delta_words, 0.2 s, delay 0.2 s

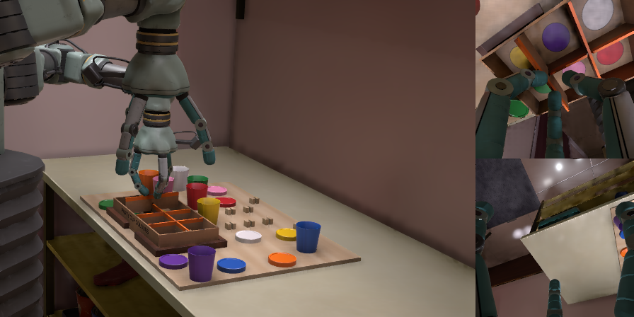R -107 286 1120, 0 100 0, 42 0 91, 142, tips 0 -82 147, 71 41 147, -71 41 147. L -158 514 1687, 0 100 0, 48 0 -88, 21, tips 0 19 147, 16 -9 146, -16 -9 147. Base. Camera 598, 1 25 97, 100 -6 0

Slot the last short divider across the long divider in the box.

R right 1 L right 1 down 22 away 1 open 1t500500500i501499501m500500500 B500500500
